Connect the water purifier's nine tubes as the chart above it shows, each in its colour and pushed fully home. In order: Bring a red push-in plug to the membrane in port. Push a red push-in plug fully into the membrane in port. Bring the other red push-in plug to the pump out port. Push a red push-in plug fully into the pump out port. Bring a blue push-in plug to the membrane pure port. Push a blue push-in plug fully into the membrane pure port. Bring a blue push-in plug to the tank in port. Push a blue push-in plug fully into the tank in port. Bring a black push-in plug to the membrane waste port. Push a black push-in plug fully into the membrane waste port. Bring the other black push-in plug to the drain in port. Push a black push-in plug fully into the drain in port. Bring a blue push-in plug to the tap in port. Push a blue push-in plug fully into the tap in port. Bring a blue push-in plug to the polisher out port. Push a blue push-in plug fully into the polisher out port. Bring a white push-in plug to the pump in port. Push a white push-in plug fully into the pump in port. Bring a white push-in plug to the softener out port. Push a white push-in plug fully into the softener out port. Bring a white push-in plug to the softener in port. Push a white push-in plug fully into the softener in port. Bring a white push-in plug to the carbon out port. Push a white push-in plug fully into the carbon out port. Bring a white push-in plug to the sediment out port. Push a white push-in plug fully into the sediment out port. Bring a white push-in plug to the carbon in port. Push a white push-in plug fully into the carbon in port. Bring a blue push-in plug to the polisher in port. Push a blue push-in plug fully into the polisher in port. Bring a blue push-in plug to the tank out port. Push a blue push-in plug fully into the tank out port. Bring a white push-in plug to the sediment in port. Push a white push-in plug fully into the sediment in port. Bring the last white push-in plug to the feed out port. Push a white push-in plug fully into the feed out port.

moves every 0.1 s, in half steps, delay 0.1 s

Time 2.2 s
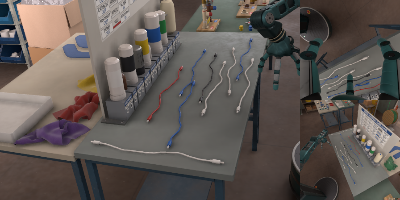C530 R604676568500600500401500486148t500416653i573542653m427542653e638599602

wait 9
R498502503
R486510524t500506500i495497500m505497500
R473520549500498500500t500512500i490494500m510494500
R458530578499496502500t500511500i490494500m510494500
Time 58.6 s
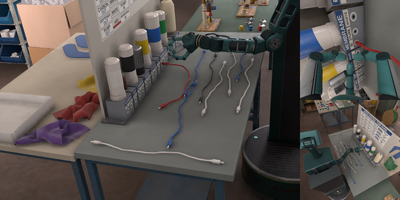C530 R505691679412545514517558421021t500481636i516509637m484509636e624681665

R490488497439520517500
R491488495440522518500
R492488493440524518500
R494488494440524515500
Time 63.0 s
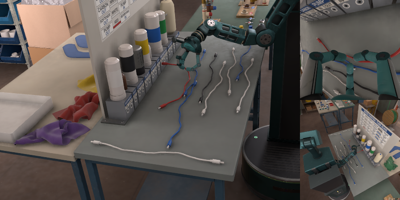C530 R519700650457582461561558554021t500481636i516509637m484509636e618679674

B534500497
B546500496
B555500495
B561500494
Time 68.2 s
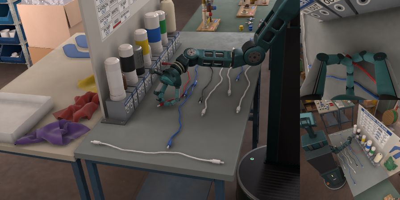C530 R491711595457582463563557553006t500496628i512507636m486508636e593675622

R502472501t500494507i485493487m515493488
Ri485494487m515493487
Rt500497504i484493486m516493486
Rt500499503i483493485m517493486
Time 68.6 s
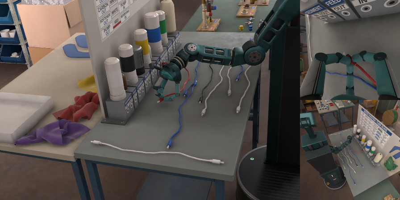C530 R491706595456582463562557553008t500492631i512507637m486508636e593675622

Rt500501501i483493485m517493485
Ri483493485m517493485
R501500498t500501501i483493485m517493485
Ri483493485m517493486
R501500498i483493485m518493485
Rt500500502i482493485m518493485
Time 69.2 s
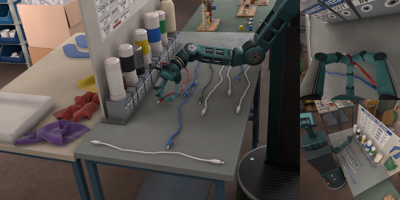C530 R491706595456582463562557553009t500491633i512507636m486508636e593675622

Ri482493485m518493485
Ri483494485m518493485
Ri483494485m517494485
Rt500500502i483494485m517494485
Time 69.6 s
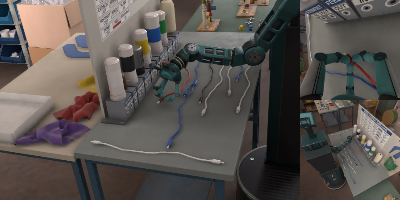C530 R491706595456582463562557553009t500491633i512507636m486508636e593675622

Ri482494485m518494485
Ri482494484m518494484
Rt500499503i482494485m518494485
Ri483494485m517494485
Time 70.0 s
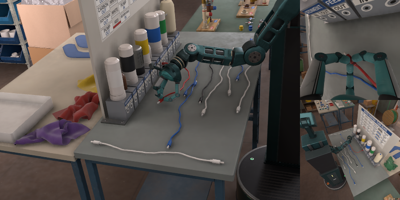C530 R491706595456582463562557553009t500491633i512507636m486508636e593675622

Ri483494485m518494485
R499498502i483494485m517494486
R494492510497508505500i483495486m517494486
R487484522493518512500i484495487m516495487
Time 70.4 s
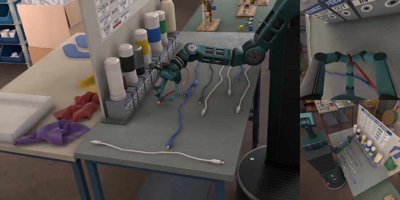C530 R491706595456582463563558553010t500489636i512507636m487508636e593675622

R482482538490528520500i484495487m516495487
R480486546489534526500i485496488m515495488
R480492549489540526500t500501500i485496488m515495488
R485496549489542526500t500499500i485496488m515496488
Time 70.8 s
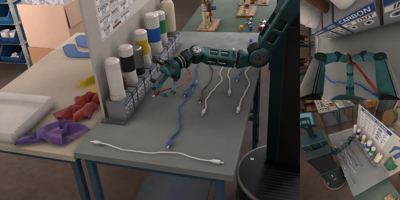C530 R487702602440573468562568538010t500489636i512507636m487508636e598678622

R490496545490542524500i486496489m515496489
R498496543491544523500i486496489m515496489
R507496544495546516500t500503499i484495487m517494486
R515496546498546511500t500505498i482494485m519493484
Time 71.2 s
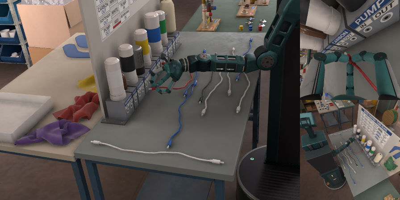C530 R484701614419557488556582510011t500488636i512507635m487508635e606682620

R515492537499536506500t500505497i481493484m519493483
R515498525498524499500i482494485m518493485
R514502520500518493500i482494486m518493485e508502495
R515502518500516493500t500504498i482494485m518494485
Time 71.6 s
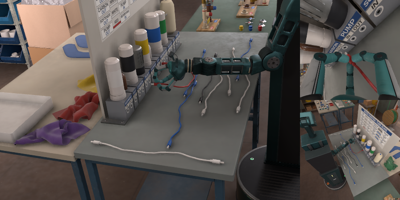C530 R487700622417555506555583496010t500489635i512507635m487508635e611682618

R518504517500516493500i482494486m518493485
R514494515499516495500i482494485m519493485
R516504533497520489500t500503499i482494485m519493485
R518512555497528482500i482494485m519493484
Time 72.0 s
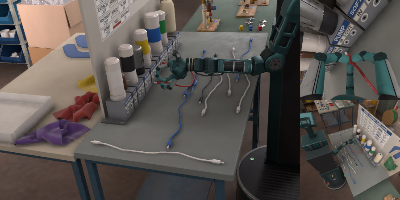C530 R490701626421559515558581488010t500489634i512507635m487508635e612684618

R503518558497526482500i482494485m519493484
R480520542498516487500i482494485m518493484
R475516522i482494486m518494485
R486508508i482494486m518494485
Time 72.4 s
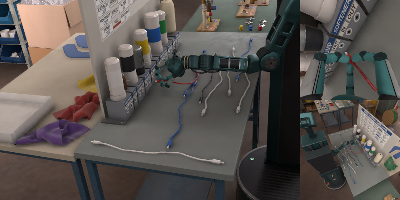C530 R490705636431568525564574478010t500489634i512507635m487508635e608682618

Ri482494486m518494485
Ri482494486m518494485
Ri482495486m518494485
Ri482495486m518494485
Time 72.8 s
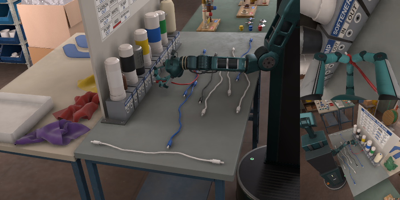C530 R489706637431568525564574478010t500489634i512507636m487508635e606682619

Rt500502500i482495486m518494485
Ri482495486m518494485
Ri482495486m518494485
Ri482495486m518494485
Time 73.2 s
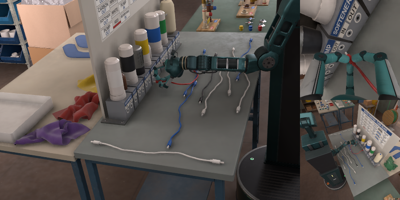C530 R489706637431568525564574478010t500489635i512507636m487508635e606682619

Ri482495486m518494485
Ri482495486m518494485
R498500503501502503500i482495486m518494485
R491500507502502508500i482495486m518494485
R486500508503504511500i482495486m518494485
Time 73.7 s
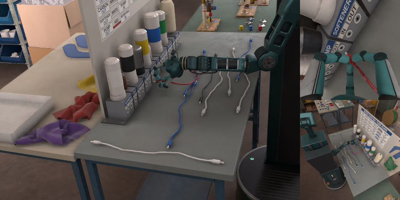C530 R488706637430567526563575477010t500489635i512507636m487508635e606682619

R480500509505504512500i482495486m518494485
R483500506504502509500i483495486m518494485
R489500503t500501500i483495486m518494485
R495500501i483495486m518494485
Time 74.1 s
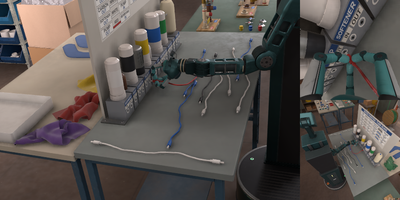C530 R485706639426561529557580478010t500489635i512507636m487508635e604681619

R496498502i483495486m518494485
R496498502i482495486m518494485
R495500501i482495486m518494485
R495500501i482495486m518494485
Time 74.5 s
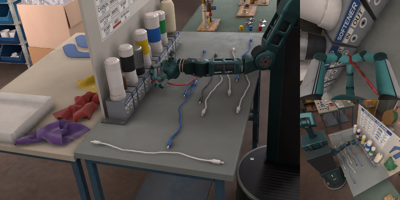C530 R484705639426561529557580478010t500489635i512507636m487508635e603680619

Ri482495486m518494485
Rt500502500i482495486m519494484
Ri482495486m519494485
Ri482495486m519494485
R496500502501500503500i482495486m519494485
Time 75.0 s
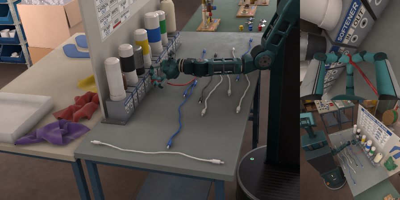C530 R483705639426561529557580478010t500489635i512507636m487508635e602680619

R491500504503500507500i482495486m519494485
R486500503502500508500i482495486m519494485
Ri482495486m519494485
Rt500501500i482496486m519494485
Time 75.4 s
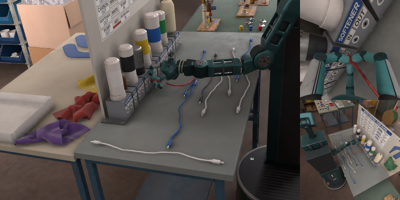C530 R482705640423557530553582479010t500489635i512507636m487508635e601680619

Ri482496486m518495485
Ri482496486m518495485
Ri482495486m519494485
Ri490497494m510497493
R497500501t500500501i499500500m501500500
R498500499t500499500i501500500m499500500
Rt500498500i501501500m499501500
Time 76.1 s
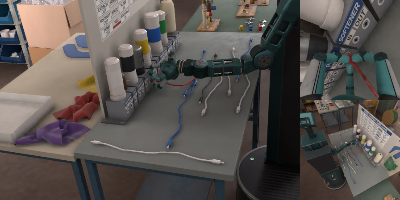C530 R482705640423557529553582479010t500490635i512507636m486508635e601680619

Rt500497500i502501500m498501500
Rt500496500i502501500m498501500
R503500499502500501500i502501500m498501500
R509500496503498507500
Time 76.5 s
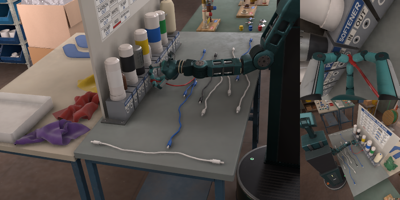C530 R482705640423557529553582479015t500487635i514508636m485509635e601680619

R513502494504496509500t500498500m501500500
R516502493506496510500t500498501
R512500495504498509500t500497502m501500501
hold
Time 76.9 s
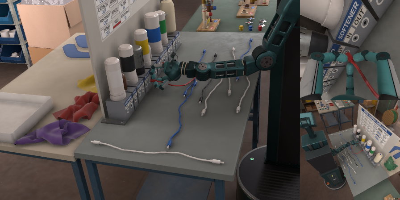C530 R484705639420552530549586483019t500484635i516509636m484509635e604681619

R500500500
hold
hold
Rt500505500i496498501m504498500
hold
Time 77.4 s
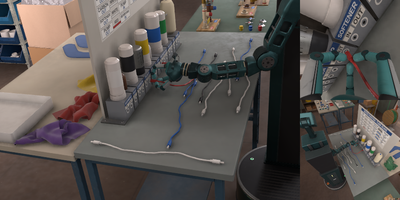C530 R485705638418550529547587483020t500482637i516509636m484509636e605681619

Rt500505500m504498500
Rt500504500i495497500m504498500
Rt500501499i497498498m502499499
Rt500507495i489494492m510494493
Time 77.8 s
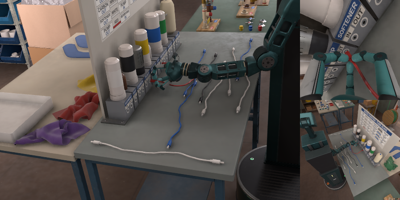C530 R485705638419550530547587483010t500487637i512507637m488507636e605681619

Rt500513490i481489483m518490484
Rt500515489i478488480m521488481
Rt500511492i482490485m518490485
hold
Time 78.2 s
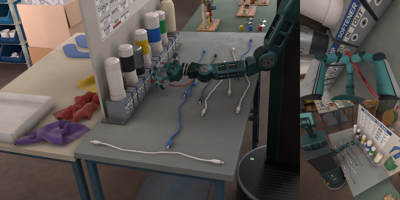C530 R485705638418550530547587483006t500491634i510506636m489506636e605681619

Rt500509495i482489484m518489484
R497500501t500507496i483490486m517490486
R495500501i484491487m516491487
R491500504t500506497i485492488m515492488
R485500505t500505498i487492490m513492490
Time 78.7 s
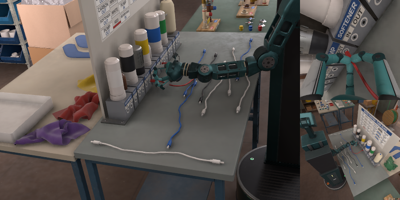C530 R485705638418550530547587483003t500494632i510506636m490506636e605681619

R482500508t500504499i488493491m512493491
R476500509t500503499
R473500510i489493492m511494492
R476502509
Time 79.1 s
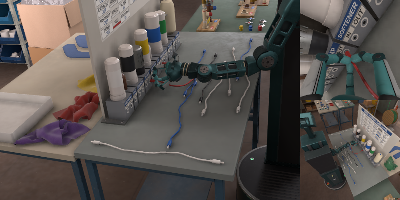C530 R484705639418550529547587484003t500494632i510506636m490506636e604681619

R480500507i488493491m512493491
Rt500505498i486492490m514492490
Rt500506498i485491489m515491489
R480500507t500506497i484491488m516491488
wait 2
R500494500t500505498i486492489m514492489
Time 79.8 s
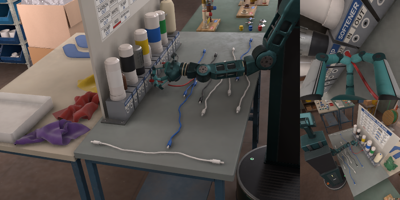C530 R484705639418550529547587484003t500494632i510506635m490506636e603680619

R520486493500498500500t500498501i493496495m507496495
R541474485501492498500t500490503i503502499m497502499
R559460479501484498500t500487504i507504500m494504500
R553460481503470499500m492505501
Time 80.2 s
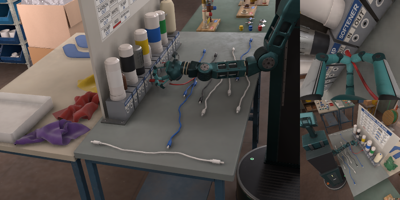C530 R486704638418551528548586484003t500491633i509505636m491505636e609683619

R530472488505460499500m495503501
R513486494508456495500
R513496494508450491500
R524500491508440486500
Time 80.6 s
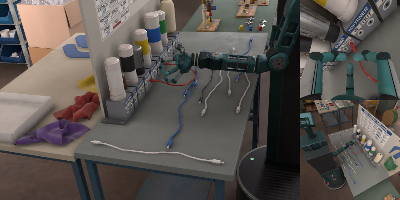C530 R494697634415551508552586501021t500481637i516509637m484509636e618685621

R537498489509436482500
R541498490510434480500
R543504491510434480500
R543508491511434478500
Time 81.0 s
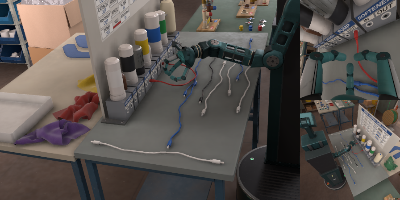C530 R501697631425562475554578531022t500481637i517510637m484509636e615684628

R546508490512434479500
R549504487512436479500
R554504488512436479500
R552506487511438478500
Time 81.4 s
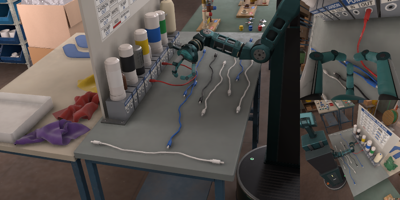C530 R510699629448572454545568557022t500481637i517510637m484509636e605679636

R543506491509448482500
R530504492507460488500
R517502494504476493500
hold
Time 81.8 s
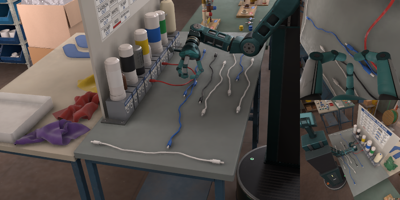C530 R522701626481581445524558578022t500481637i517510637m484509636e595673641

hold
hold
hold
hold
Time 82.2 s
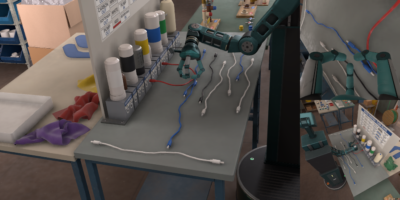C530 R523701626484582445522557579022t500481637i517510637m484509636e594672642

hold
R498500499
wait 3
R490512485
R481524470500502500500
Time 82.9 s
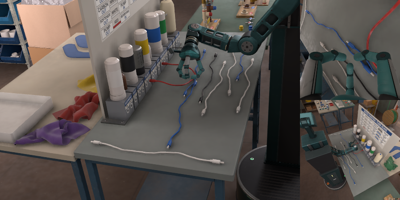C530 R523701626484582445522557579022t500481637i517510637m484509636e594672642

R476538462
R476544462
R483542474
R490534485
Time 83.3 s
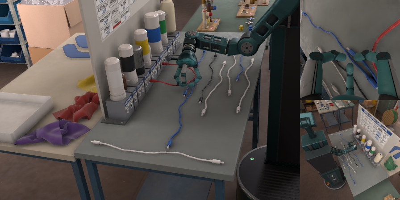C530 R518708619484582445522557579022t500481637i517510637m484509636e592672639

R495530492
R498526496
R501516498
hold
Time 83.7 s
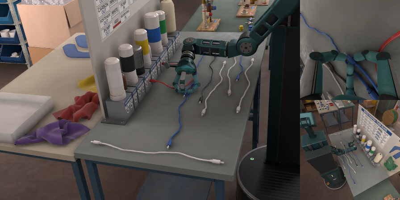C530 R517714617484582445522557579021t500481637i517510637m484509635e591671638

Rm499501503
Rm498501503
hold
Rt500504500i497498500m501500502
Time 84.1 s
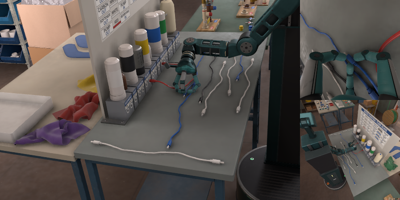C530 R517714617484582445522557579021t500481637i516509637m485509635e591671638

Rt500505500i496497500m503499502
Rt500505500
Rt500504500i496498500m503498501
Rt500502498i495497497m503498499
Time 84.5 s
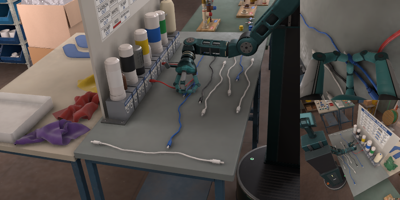C530 R517714617484582445523557579014t500486637i514508637m486508636e591671638

Rt500508494i487492490m511494492
Rt500513490i480488482m518489485
Rt500512491i479488481m520489484
Rt500506497i480489484m517490487
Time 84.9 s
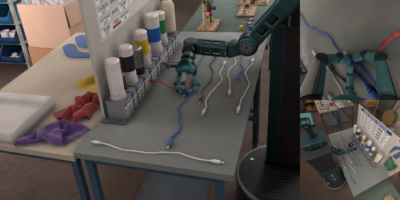C530 R517714617484582445523557579007t500496629i514508637m487508635e591671638

Rt500500502i482489486m516491489
R497506498t500488510i496498499m503498502
R497490498t500486510
R498472496t500486509i495497497m504498501
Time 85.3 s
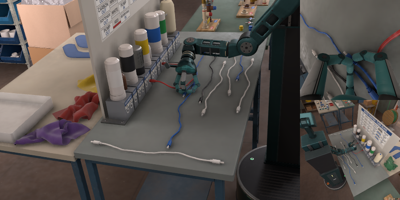C530 R517714617484582445523557579008t500494632i514508638m487508637e591671638

R499462497t500494504m505497499
R503460499t500500501i494497497
R502474501t500503499i494497496m506497497
Rt500503498i494496496
